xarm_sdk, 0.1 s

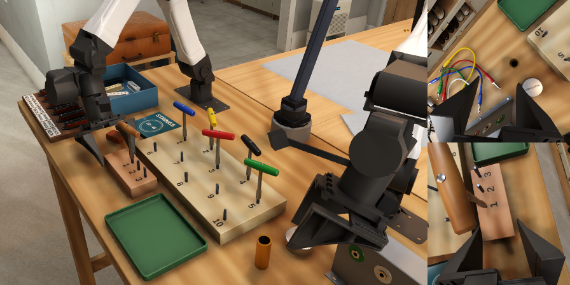R 409 -140 28, 5 50 -86, 100 -8 1, 71. L 334 303 113, 42 -10 -90, -78 -55 -30, 75. Camera 696 558 541, -52 -65 -55, -79 62 1
right.set_servo_cartesian([409.5, -139.8, 27.9, 179.2, -30.4, 85.9])
right.set_gripper_position(805)
left.set_servo_cartesian([334.0, 303.3, 112.6, -161.4, -17.9, -60.6])
left.set_gripper_position(850)

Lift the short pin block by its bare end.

right.set_servo_cartesian([408.1, -139.3, 27.0, 179.3, -30.7, 85.9])
right.set_gripper_position(569)
left.set_servo_cartesian([335.5, 288.2, 121.1, -158.9, -14.1, -69.6])
left.set_gripper_position(826)
